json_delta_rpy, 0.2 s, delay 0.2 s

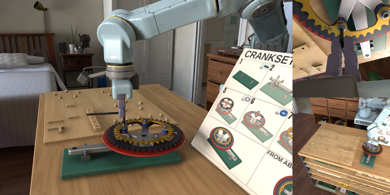R 670 145 943, -1 0 -100, 21 98 0, 4. Base. Camera 822 714 1156, -34 -89 -29, -93 35 1

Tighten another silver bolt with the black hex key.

{"arm": {"position": {"x": 0.4, "y": 1.2, "z": 5.2}, "rotation": {"roll": -0.1, "pitch": 0.0, "yaw": 9.7}, "grip": 0.00}}
